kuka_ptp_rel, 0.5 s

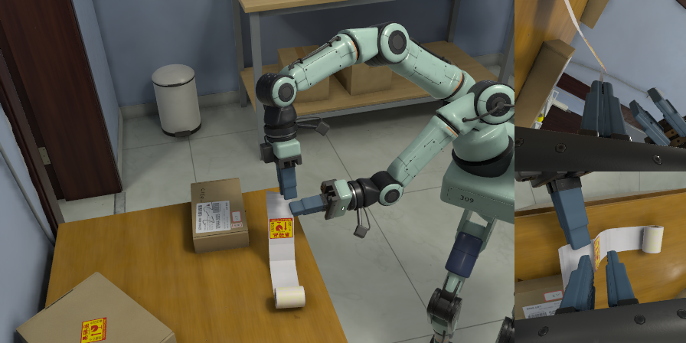R joints 34 27 19 58 -10 76 19, 440 -415 168, 17 21 -96, 63 73 27, 19. L joints -73 84 -39 71 -155 43 117, 418 -411 102, 76 -65 0, 24 28 93, 0. Torso joints 276. Camera 1183 48 875, -65 -47 -60, -55 83 -6

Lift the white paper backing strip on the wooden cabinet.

R: PTP_REL {A1 -0.66, A2 0.07, A3 -0.16, A4 0.18, A5 -0.50, A6 -0.33, A7 0.63}
R: GRIP(15.5)
L: PTP_REL {A1 -3.32, A2 5.19, A3 -9.66, A4 0.38, A5 1.23, A6 -2.09, A7 -35.36}
L: GRIP(0.0)
